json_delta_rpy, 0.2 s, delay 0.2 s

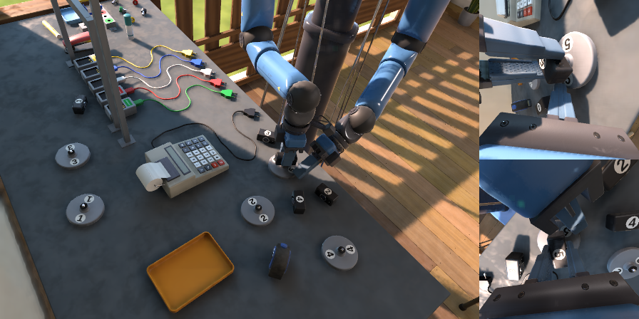R 358 38 920, 0 0 -100, 89 46 0, 28. L 376 89 896, 67 -46 -59, -49 33 -81, 0. Base. Camera 1015 114 1678, -60 -19 -78, -41 91 9

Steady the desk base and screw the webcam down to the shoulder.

{"right": {"position": {"x": -0.7, "y": -0.4, "z": -0.1}, "rotation": {"roll": -0.2, "pitch": 0.0, "yaw": -24.5}, "grip": 0.01}}
